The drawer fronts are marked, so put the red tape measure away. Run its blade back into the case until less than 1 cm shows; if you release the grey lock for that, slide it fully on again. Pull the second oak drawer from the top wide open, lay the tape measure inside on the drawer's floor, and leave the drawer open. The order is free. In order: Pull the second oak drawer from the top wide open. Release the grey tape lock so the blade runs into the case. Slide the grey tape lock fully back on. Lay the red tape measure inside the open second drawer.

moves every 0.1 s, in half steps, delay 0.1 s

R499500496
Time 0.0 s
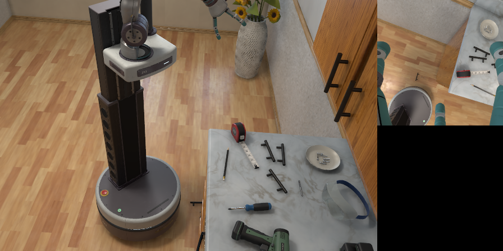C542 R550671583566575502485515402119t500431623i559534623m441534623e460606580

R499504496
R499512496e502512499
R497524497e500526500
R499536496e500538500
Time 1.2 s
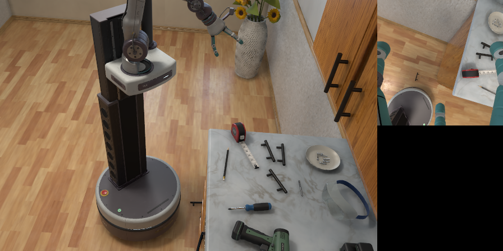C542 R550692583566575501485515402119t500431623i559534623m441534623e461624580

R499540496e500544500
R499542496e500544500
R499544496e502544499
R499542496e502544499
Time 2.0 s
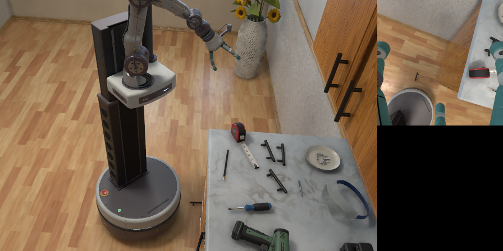C542 R550710583566575502485515402119t500431623i559534623m441534623e461642580

R499528498e496540499
R499514498e498526501
hold
hold
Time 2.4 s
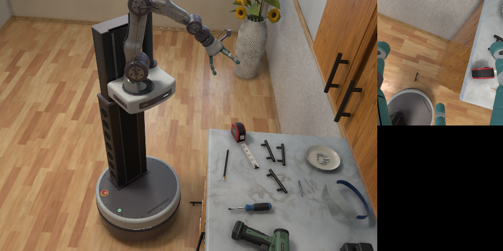C542 R550714583566575502485515402119t500431623i559534623m441534623e460650580

hold
hold
R494512472502508499500t500506500i494497500m506497500
R489524447503518497500t500512500i490494500m510494500
R486534421503528497500t500511500i490494500m510494500
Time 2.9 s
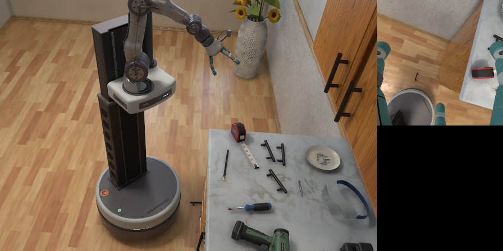C542 R550715582566575500484515402119t500433623i558533623m442533623e460650580

R484542405503532495500t500509499i491495499m509495499
R481546395503536495500t500506500i491495500m509495500
R478546392503538495500t500505500i490494500m510494500
R471546394503538495500t500505500i490494500m510494500
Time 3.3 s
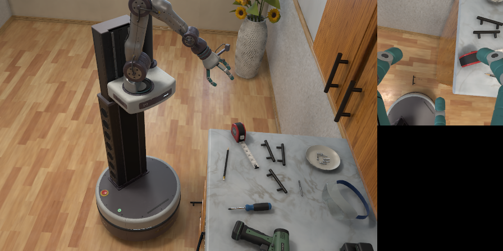C542 R548723565567573488464519409092t500446623i545526623m455526623e463650579

R463548396503538495500t500506500i496498500m504498500
R453548399503538495500t500508500i496498500m504498500
R446546403503536495500t500509500
R439544409504536499500t500503500i490494499m510494499
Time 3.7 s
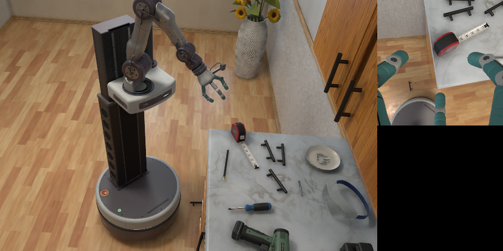C542 R542733545565572473442523422075t500453623i537522623m463522623e468651574

R433544417507536504500i499499500m501499500
R429542422511536509500t500505499i494497499m506497499
R426542427511534511500t500503500i503502500m497502500
R427550431513534511500t500502500
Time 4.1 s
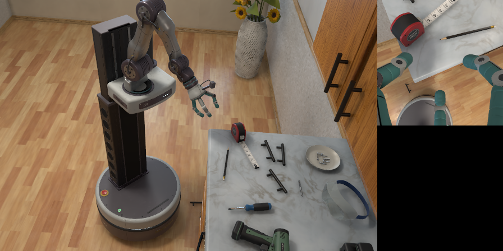C542 R530742529555574462424525440064t500458623i532519623m468519623e472653568

R430562436513534509500
R436576443512532507500
R445588451512528505500
R459600466509524502500
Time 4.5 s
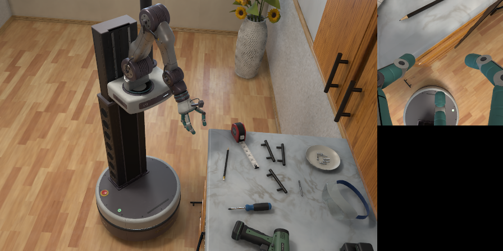C542 R517754517541581458411525461066t500460623i534520623m466520623e477657557

R473606476505518496500
R482610488500514494500
R491612496497510490500
R494612502492508486500
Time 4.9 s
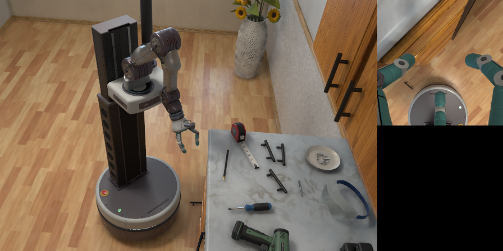C542 R512776511536582456407527475067t500460623i535520623m465520623e488672539

R495612504484508480500
R495610504481508476500
R497610503481506476500
R502608499484504481500
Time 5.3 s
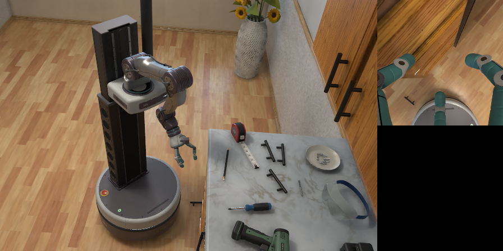C542 R511799511543573447410537477067t500460623i535520623m465520623e499704525

R510608497489502484500
R521606494490498486500
R530602490486496485500
R532588489486494485500
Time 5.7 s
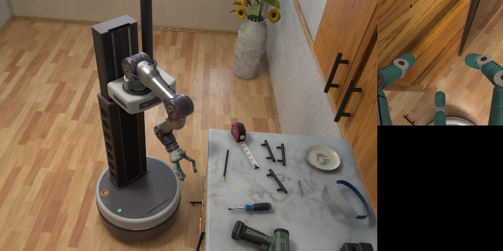C542 R514821510551563441415546475067t500460623i535520623m465520623e501735524

R530570490486494487500
R523550492489496491500
R515534494494498493500
R508518498497498497500
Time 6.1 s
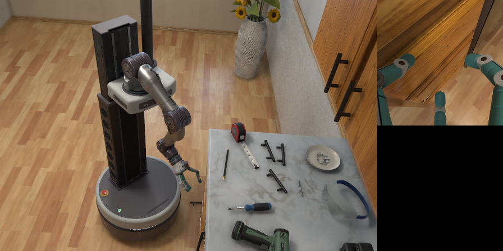C542 R521836508558551437420550468067t500460623i535520623m465520623e500754530

hold
hold
hold
hold
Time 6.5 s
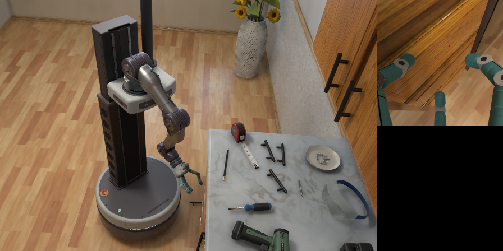C542 R522838508559550436421551466067t500460623i535520623m465520623e499756532

hold
R498498499
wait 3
R516506498500496500500
R532514497500494500500
R532514497500494500500
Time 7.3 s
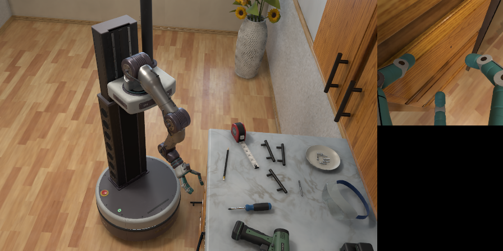C542 R524839507560550437421551465067t500460623i535520623m465520623e499756532

R520510499500496500500
R512508499
R506508500
R504510499501498502500
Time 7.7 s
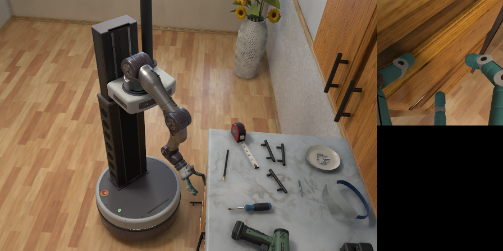C542 R528841507562549439423551463067t500460623i535520623m465520623e501758534

R501514498
R501516498
R499516496501500504500
R497516497t500504501
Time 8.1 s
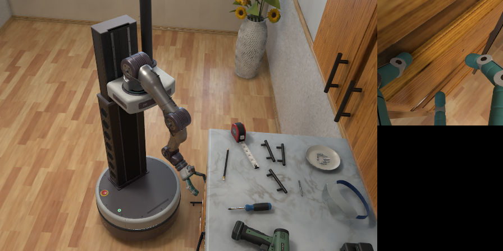C542 R529842507563548439424553463069t500457623i535520623m465520623e501759535

hold
Rt500505501
hold
Rt500502500i499500500
R495512495t500507500i491495499m509495499
R494508493
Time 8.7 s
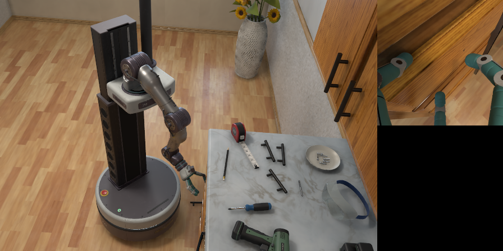C542 R530842508563548439424554463068t500457623i535520623m465520623e501759535

Rt500507500i493496499m507496499
R493510496
R491510496t500505501i505503501m495503501
R488510495t500506501
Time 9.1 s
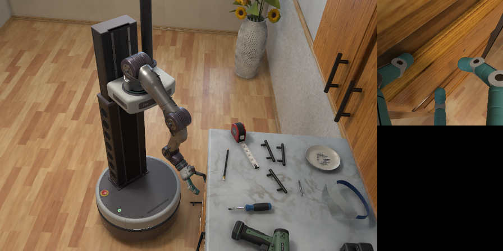C542 R530841508563548439424553463055t500458623i527515622m473515622e501759535

Rt500508500
R491510496t500510500
R489510497t500512500
Rt500513499
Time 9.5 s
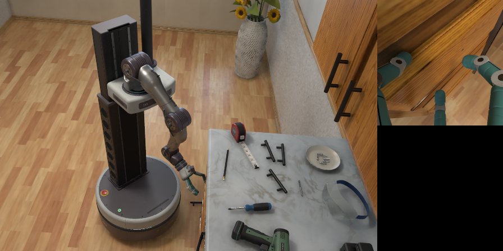C542 R529842508563548439423553463065t500456623i532518623m468518623e501759535

R489510497t500515499
R487508499501500504500t500517499
Rt500519498
R487510497t500520498
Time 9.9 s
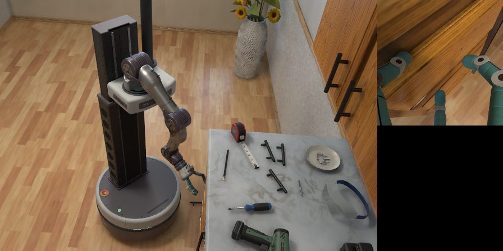C542 R528842508562548439423553464065t500456624i532518623m468518623e500759535

R487510497500500506500t500521497
R487510497t500522497
R485510500t500523496
Rt500524496
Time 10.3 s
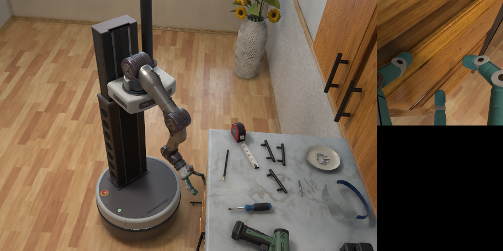C542 R528841508562548438423552463064t500457624i532518623m468518623e500759534

R485512498502502506500t500524495
R485512498
R483512498t500525494
R481512499t500526494
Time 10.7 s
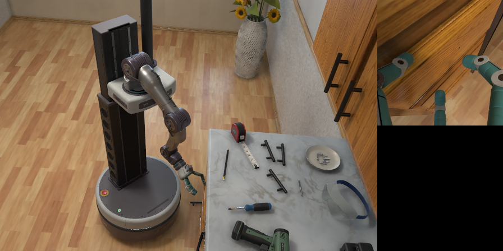C542 R527841508562548438423553464064t500458624i532518623m468518623e500759534

R479512500504502505500t500527494
R483500498505504503500t500495502
R480496501511506501500t500483504
R478496504517510502500t500482504
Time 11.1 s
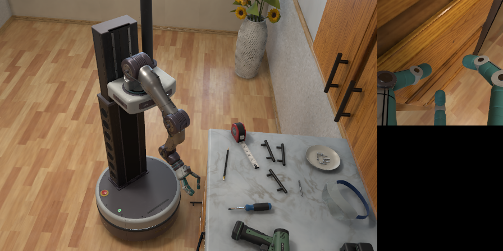C542 R524843508559552438421552467051t500478621i532518623m468518623e499759533

R477498506521512502500
R473500507523514502500
R474498509525516501500
R475498509523516500500t500499500
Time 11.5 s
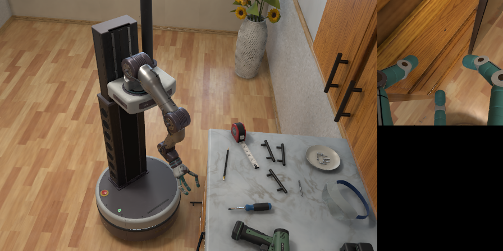C542 R519843510553562442418554483060t500464623i532518623m468518623e499755531

R483498505515510500500
hold
hold
hold
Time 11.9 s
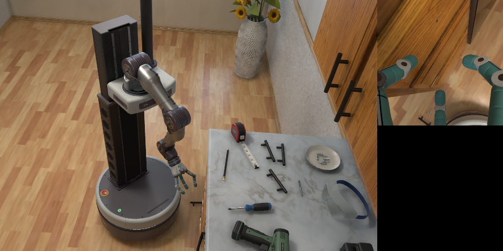C542 R516843511549567444417555493060t500463623i532518623m468518623e499751529

R507498496492494500500t500496500i503502500m497502500
R517494493483488498500
R525492491477484498500t500497500
R528490488472484497500
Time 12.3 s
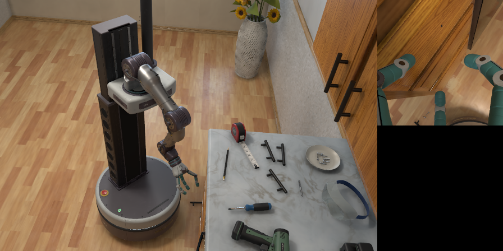C542 R519842510553562442418555484066t500460623i534520623m466520623e500752530

R526490489473484499500
R525490491475486499500
R525496493485490498500
R526502495494494500500
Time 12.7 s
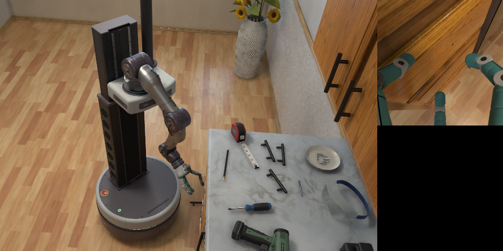C542 R524840508560551438421551466067t500460623i535520623m465520623e500756532

R520506497500496500500
R514506498500496500500
R510506499
R506506500
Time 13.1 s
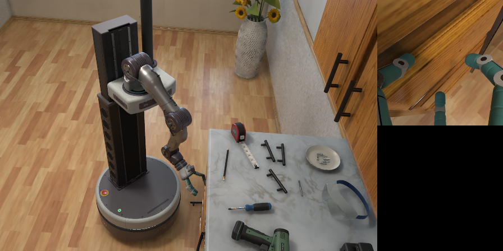C542 R529841507562550439422551463067t500460623i535520623m465520623e501757534

R504510499
R502512499
R501512498
R499514498t500502501
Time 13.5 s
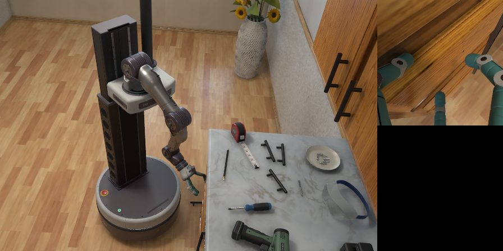C542 R530841507563549439423552463068t500459623i535520623m465520623e501758535

hold
hold
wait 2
R499514496
R501514496500498508500
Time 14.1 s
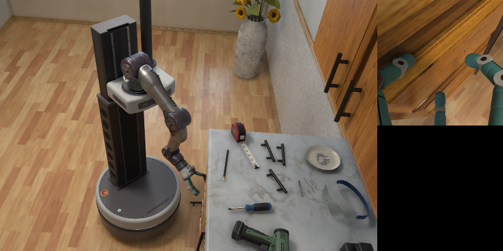C542 R530841507563548439424553463067t500460623i535520623m465520623e501759535

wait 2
Rt500499502
Rt500498502
hold
Rt500500501i499500500m501500500
R496516493t500505499i493496499m507496499
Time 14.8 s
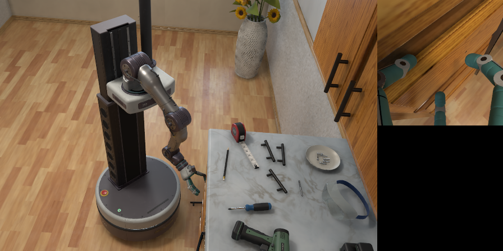C542 R531841508564548440424554463065t500462623i535520623m465520623e501758535

R494516493t500506499i491495499m509495499
R492516494i493496499m507496499
R490516494500500508500t500501501i502501501m498501501
R488516495
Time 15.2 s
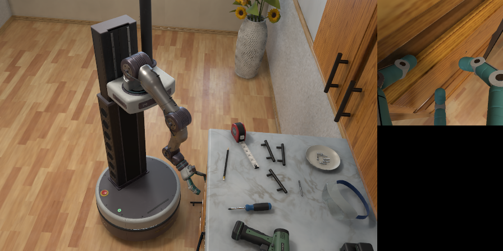C542 R531841508564548439424554463054t500462622i527516622m473516622e501758535

R489514497
R489514497t500504501m498501500
hold
R489512497t500507501
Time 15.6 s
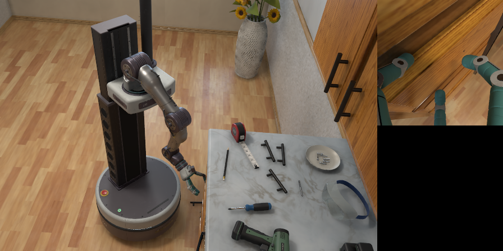C542 R530841507563548439424553463063t500458623i531518623m468518623e501759535

R489512497500500506500t500508500
Rt500510500
R489512499t500512500
Rt500513499
R487512499t500514499
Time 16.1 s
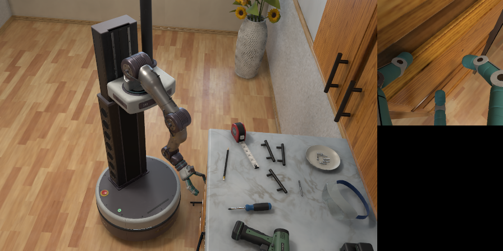C542 R529842507563548439424553463064t500457624i531518623m468518623e500759535

Rt500516498
R487512499t500517498
R487512499502500506500t500519497
R485512500t500520497
Rt500522496
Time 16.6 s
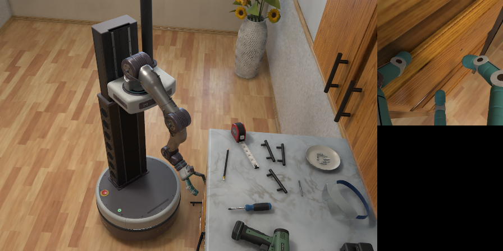C542 R528842507562548438423553464065t500455624i531518623m468518623e500759535

Rt500523496
Rt500524495
Rt500525495
Rt500526494
Rt500526494
Rt500526494
R489516499t500526494
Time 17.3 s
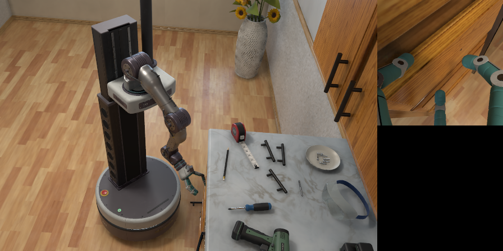C542 R528841507562548438424553464063t500459623i531518623m468518623e500759534

R487518497t500527494
R485520498500500508500t500527493
R485522498t500528493
R483520498t500529493
Rt500530493
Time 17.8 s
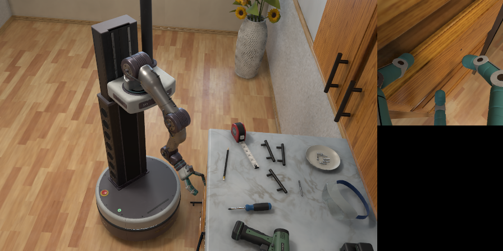C542 R528841507563547438424554464063t500459623i531518623m468518623e500760535

R481520499t500531492
hold
Rt500533491
hold
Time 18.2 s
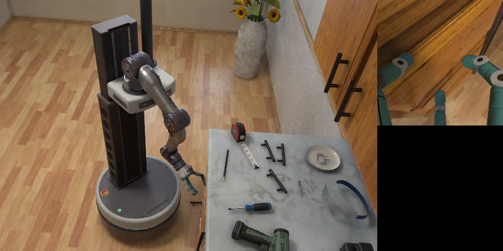C542 R528841508563547437424554464063t500458623i531518623m468518623e499760535

hold
R491510498
R499502498501496510500t500533490
R503498497501496510500t500532490
R501498496501496510500
R500502494500496508500t500523492
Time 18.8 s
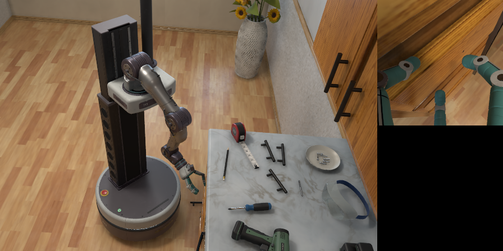C542 R529840508563548439424553463056t500468622i531518623m468518623e501758534

R506500490497496505500t500491504
R507502494t500477508
R506504498t500476507
R502506499501498502500t500485503
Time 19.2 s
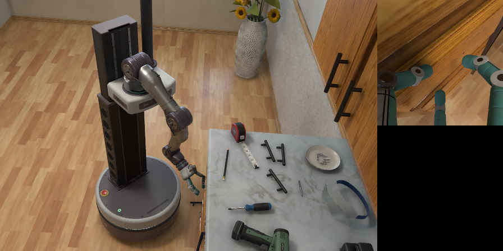C542 R530841507562550440423550461050t500478620i531518623m468518623e501757534

R504508499501498504500t500484503
R504506499502498508500t500482503
R503506497503496510500t500480504
R503504497501496512500t500477504
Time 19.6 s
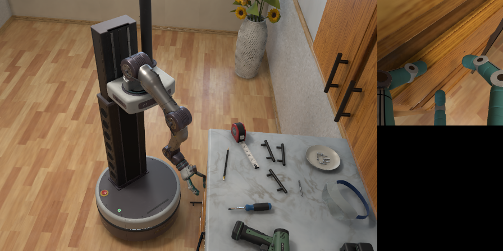C542 R530841507562551441422549461052t500475620i531518623m468518623e502756534

R505504496501496510500t500475504
Rt500473503
R505506496501498504500t500471503
Rt500468503
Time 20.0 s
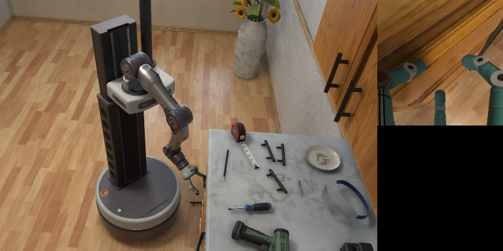C542 R530841507560555442420545459052t500474620i531518623m468518623e502754534

Rt500466502
Rt500464502
Rt500463501
Ri499499500m501499500
R501504496499500502500t500457498i504502500m497502500
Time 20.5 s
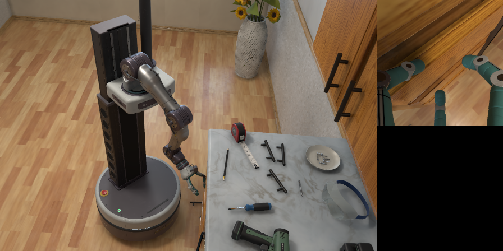C542 R529841507560555442420545460054t500472621i531518623m468518623e502754533

R488502495498504501500t500456497
R482498497499506498500t500456496
R482490497499506496500t500461495
R491488496499504496500t500469495
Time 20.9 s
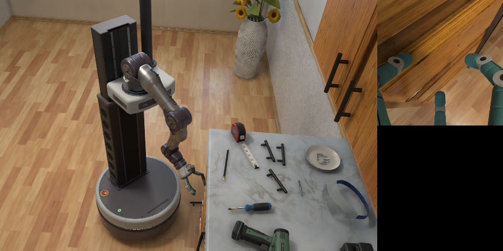C542 R526841508559555441420546462072t500452622i535520623m466520623e501755533

R495490495499504496500t500502501
R503494495t500509502
R510498493499500498500t500513503
R513502494500498500500t500515502
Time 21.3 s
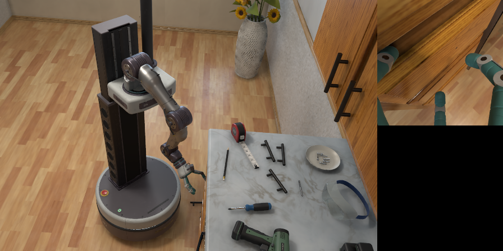C542 R526839507559553440420547463078t500443622i535520623m465520623e501754532

R512504497500498500500t500513501
R510506499500498500500t500510500
R508506500500498500500t500505499
R504506501
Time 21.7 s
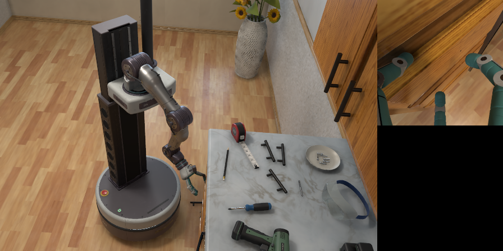C542 R529840507560553440421547462068t500458624i535520623m465520623e502755533

R502508499
R500510500t500501500
R500510500501498504500
R499510498
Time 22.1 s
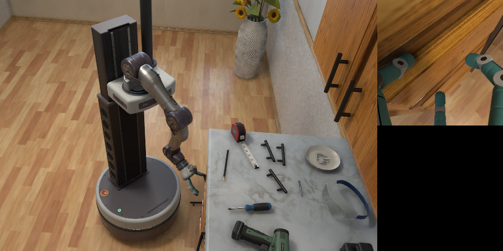C542 R530841507561552441421548461067t500459623i535520623m465520623e502755534

hold
Rt500500501
hold
Rt500501501i499499500m501499500
R497510497500498508500t500504501i496497500m504497500
R497510497501498510500
